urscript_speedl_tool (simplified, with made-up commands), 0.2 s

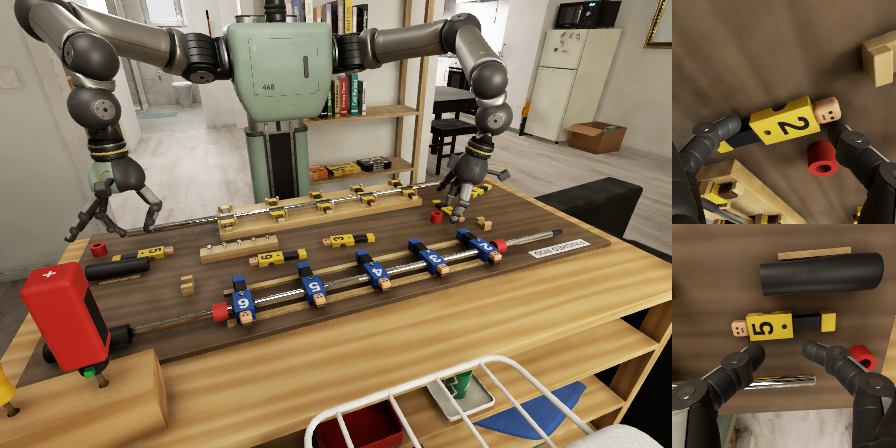R -413 338 627, 0 100 -1, -94 0 -33, 29, tips 0 -25 145, 23 102 129, 0 22 146, -23 101 131. L 287 394 809, -25 97 4, -14 1 -99, 69, tips 0 44 145, 23 -99 132, 0 -43 147, -23 -100 132. Base. Camera 424, -1 47 88, 100 2 0

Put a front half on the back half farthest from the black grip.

right: speedl(in_tool([0.000, 0.000, 0.000, 0.00, 0.00, 0.00]), a=5)
right: rq_move(170)
right: set_thumb([0.000, -0.035, 0.000])
right: set_index([0.000, 0.000, 0.000])
right: set_middle([0.000, 0.037, 0.002])
right: set_ring([0.000, 0.000, 0.000])
left: speedl(in_tool([0.000, 0.000, 0.000, 0.00, 0.00, 0.00]), a=5)
left: rq_move(139)
left: set_thumb([0.000, -0.035, 0.001])
left: set_index([0.000, 0.000, 0.000])
left: set_middle([0.000, 0.037, 0.003])
left: set_ring([0.000, 0.000, 0.000])
set_base([0.000, 0.000, 0.00])
